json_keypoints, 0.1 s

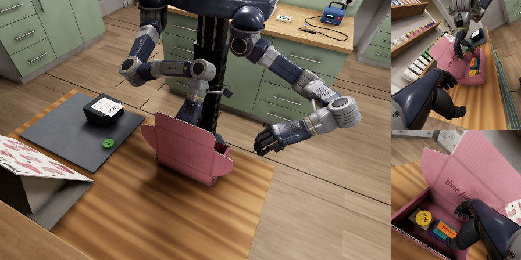R 466 175 978, 1 1 -100, 100 2 1, 64, tips 15 7 124, 21 86 125, 4 86 126, -13 87 122, -28 89 109. L 427 433 1022, 13 -23 -96, -46 85 -27, 58, tips 15 -10 125, 21 -83 125, 4 -84 125, -13 -84 121, -28 -86 109. Base. Camera 968 405 1609, -63 -27 -73, -43 90 4
{"right": {"points": [465.1, 173.8, 1098.1, 424.0, 173.6, 977.8, 507.9, 175.5, 978.4], "thumb": [14.9, 7.2, 124.5], "index": [21.4, 85.9, 125.5], "middle": [4.2, 86.3, 125.5], "ring": [-12.6, 86.5, 121.6], "little": [-28.1, 88.8, 109.1]}, "left": {"points": [411.7, 460.9, 1138.0, 408.7, 465.7, 1011.9, 444.8, 399.9, 1032.6], "thumb": [15.4, -10.5, 124.6], "index": [21.0, -83.0, 125.2], "middle": [3.9, -83.8, 125.4], "ring": [-12.9, -84.3, 121.4], "little": [-27.8, -85.8, 108.8]}, "base": [0.0, 0.0, 0.000]}

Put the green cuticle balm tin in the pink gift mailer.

{"right": {"points": [466.3, 113.4, 1097.4, 424.0, 110.7, 977.6, 507.8, 115.5, 977.3], "thumb": [15.6, 6.9, 124.5], "index": [21.4, 86.1, 125.5], "middle": [4.2, 86.4, 125.5], "ring": [-12.5, 86.0, 121.6], "little": [-28.0, 88.8, 109.1]}, "left": {"points": [411.6, 460.9, 1138.0, 408.7, 465.6, 1012.0, 444.7, 400.0, 1032.6], "thumb": [15.5, -10.3, 124.6], "index": [20.9, -82.5, 125.2], "middle": [3.8, -83.7, 125.3], "ring": [-12.9, -84.1, 121.3], "little": [-27.1, -86.1, 109.5]}, "base": [-0.1, 0.2, 0.000]}
